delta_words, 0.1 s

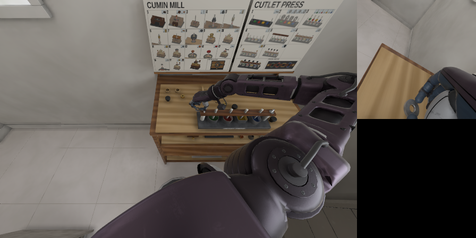R 95 475 365, 0 100 1, -94 -1 34, 10, tips 14 23 91, 15 53 92, 6 38 54, -8 35 49, -18 35 44. Base. Head -30 57. Camera 610, 0 84 54, 100 0 0

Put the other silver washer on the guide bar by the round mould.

R right 37 away 3 tipaway 0 close 10t500501499i501495498m500500500r500500500l500499501 B500500500
